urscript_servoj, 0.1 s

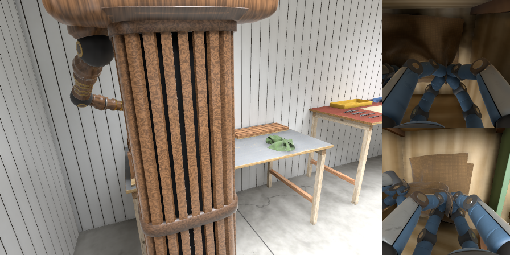R joints 7 64 -114 92 46 -86 -36, 558 65 114, 29 -24 -93, -66 66 -37, 4, tips 0 -10 179, 12 5 181, 1 13 183, -9 -2 183. L joints 27 64 -106 81 66 -72 -74, 671 63 114, 0 0 -100, 73 69 0, 9, tips 0 14 174, 13 0 173, 1 -14 174, -9 3 172. Torso joints 534. Base. Camera -793 174 683, 91 -28 -30, -31 -95 -7
servoj([0.1170, 1.1246, -1.9941, 1.6107, 0.8049, -1.4936, -0.6198]) # right
rq_move(250) # right
set_thumb([0.000, -0.010, 0.179]) # right
set_index([0.012, 0.005, 0.181]) # right
set_middle([0.001, 0.013, 0.183]) # right
set_ring([-0.009, -0.002, 0.183]) # right
servoj([0.4704, 1.1231, -1.8576, 1.4201, 1.1460, -1.2500, -1.2967]) # left
rq_move(244) # left
set_thumb([0.000, 0.014, 0.174]) # left
set_index([0.013, 0.000, 0.173]) # left
set_middle([0.001, -0.014, 0.174]) # left
set_ring([-0.009, 0.003, 0.172]) # left
set_torso([0.534])
set_base([0.000, 0.000, 0.0000])

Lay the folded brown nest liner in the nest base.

servoj([0.1105, 1.1193, -2.0042, 1.5873, 0.8173, -1.5078, -0.6372]) # right
rq_move(255) # right
set_thumb([0.000, 0.022, 0.155]) # right
set_index([-0.038, 0.000, 0.138]) # right
set_middle([0.000, -0.039, 0.137]) # right
set_ring([0.042, 0.000, 0.138]) # right
servoj([0.4462, 1.1089, -1.8549, 1.3951, 1.1359, -1.2398, -1.2922]) # left
rq_move(255) # left
set_thumb([0.000, -0.007, 0.159]) # left
set_index([-0.017, 0.000, 0.151]) # left
set_middle([0.000, 0.018, 0.150]) # left
set_ring([0.018, 0.000, 0.150]) # left
set_base([0.000, 0.000, 0.0003])
